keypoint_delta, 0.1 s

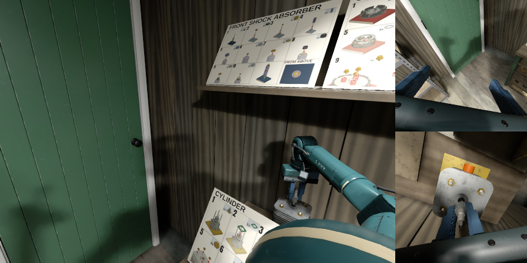R 370 430 569, 0 100 0, -98 0 21, 20. L -468 194 -46, -20 53 83, 91 41 -5, 110. Base. Head -50 17. Camera 692, 0 29 96, 100 0 0

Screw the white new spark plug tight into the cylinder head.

R499502498481500504519500496 L500500500 B500500500
